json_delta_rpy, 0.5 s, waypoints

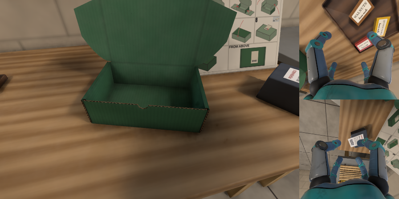R 425 -327 1089, 1 1 -100, 97 -26 1, 56, tips 0 -34 123, 34 0 123, 0 35 123, -34 0 123. L 390 527 940, 0 0 -100, -51 86 0, 108, tips 0 60 123, 60 0 123, 0 -61 123, -60 0 123. Base. Head 7 42. Camera 159 9 1050, 74 9 -67, 12 -99 0

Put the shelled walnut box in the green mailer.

{"right": {"position": {"x": -0.9, "y": -1.1, "z": -0.1}, "rotation": {"roll": -0.3, "pitch": 0.0, "yaw": 0.0}, "thumb": {"thumb_x": 0.0, "thumb_y": -0.6, "thumb_z": 0.1}, "index": {"index_x": 0.0, "index_y": 0.0, "index_z": 0.1}, "middle": {"middle_x": 0.0, "middle_y": 0.1, "middle_z": -0.3}, "ring": {"ring_x": -0.6, "ring_y": 0.0, "ring_z": -0.4}}, "left": {"position": {"x": -3.0, "y": 81.1, "z": 7.0}, "rotation": {"roll": 0.3, "pitch": -0.3, "yaw": 16.2}, "thumb": {"thumb_x": 0.0, "thumb_y": 0.2, "thumb_z": 0.0}, "index": {"index_x": 0.3, "index_y": 0.0, "index_z": -0.1}, "middle": {"middle_x": 0.0, "middle_y": -0.3, "middle_z": -0.1}, "ring": {"ring_x": -0.3, "ring_y": 0.0, "ring_z": -0.1}}, "base": {"forward": 0.1, "left": -0.1, "turn_left": 0.0}}
